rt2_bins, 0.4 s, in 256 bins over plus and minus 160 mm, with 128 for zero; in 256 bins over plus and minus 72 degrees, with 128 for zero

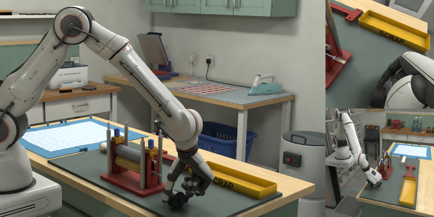R 505 -266 48, -24 29 -93, 97 -2 -25, 44, tips 22 21 177, 22 110 178, 9 62 96, -14 57 84, -31 58 76. Base. Camera -561 -1324 660, 67 71 -21, 73 -68 1

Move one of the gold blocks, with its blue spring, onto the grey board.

0 128 128 129 128 128 128 172 128 128 128 128 128 128 128 128 134 128 128 130 128 127 132 128 128 128
